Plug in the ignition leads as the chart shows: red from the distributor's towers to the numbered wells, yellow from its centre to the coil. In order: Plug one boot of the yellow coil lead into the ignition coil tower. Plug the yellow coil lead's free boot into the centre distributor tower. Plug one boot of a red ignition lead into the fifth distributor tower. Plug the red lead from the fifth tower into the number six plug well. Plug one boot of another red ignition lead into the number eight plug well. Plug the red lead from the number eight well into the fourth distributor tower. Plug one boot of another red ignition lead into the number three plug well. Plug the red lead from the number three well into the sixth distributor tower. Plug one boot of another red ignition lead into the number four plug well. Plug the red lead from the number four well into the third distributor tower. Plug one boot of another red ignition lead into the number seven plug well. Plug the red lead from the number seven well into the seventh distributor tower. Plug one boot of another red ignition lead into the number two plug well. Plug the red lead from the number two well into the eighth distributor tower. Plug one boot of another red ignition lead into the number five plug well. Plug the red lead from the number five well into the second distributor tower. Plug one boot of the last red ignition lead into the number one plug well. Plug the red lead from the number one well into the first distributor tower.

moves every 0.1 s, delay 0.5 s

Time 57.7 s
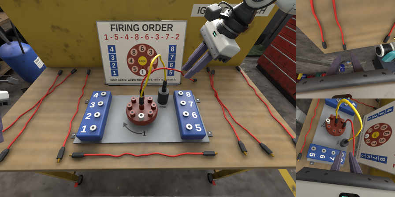C550 R541573345472595515481479596027e611512279 L368603287497576436600500496038e371526259 E500550

R527532547503485482500e465514522
R523536543503487485500
R518535534503490488500
R512534522503494492500
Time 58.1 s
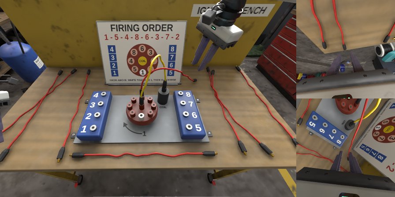C550 R554575357497599514452486586027e602510285 L368603287497576436600500496038e371526259 E500550

R506529513503497496500
R503521507
R501513503
hold
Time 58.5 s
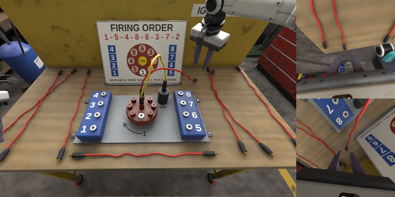C550 R565589375516597518433498574038e588516295 L368603287497576436600500496038e371526259 E500550

hold
hold
R501505500
R502511501
